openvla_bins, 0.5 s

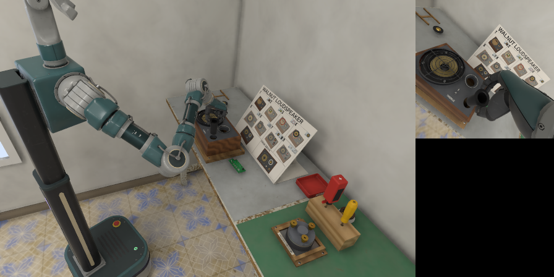R 32 -85 1239, -4 79 61, 86 -28 42, 40, tips 15 17 124, 24 72 125, 7 72 125, -10 42 58, -22 41 53. Base. Camera 898, 3 -79 -62

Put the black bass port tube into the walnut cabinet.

128 134 134 128 128 128 69 128 128 128 128 128 128 128 128 128 128 128 128 128 128 128 128 128 128
